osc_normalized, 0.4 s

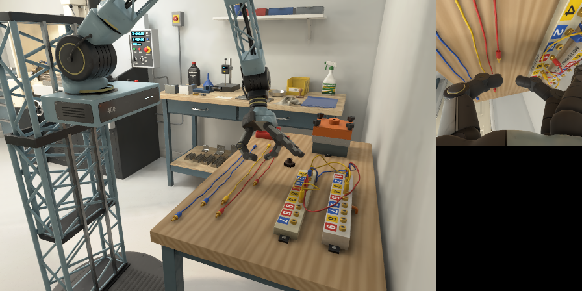R 601 130 968, 19 -44 -88, 97 -8 25, 23, tips 0 -24 158, 30 125 157, 0 22 160, -30 125 157. Base. Camera 775 -762 1350, -32 88 -35, 94 34 0

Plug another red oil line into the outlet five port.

[-0.018, -0.015, -0.097, -0.041, -0.003, 0.055, 0.70, 0.000, 0.000, 0.000, 0.000, 0.000, 0.000, 0.000, 0.000, 0.000, 0.000, 0.000, 0.000, 0.000, 0.000, 0.000]
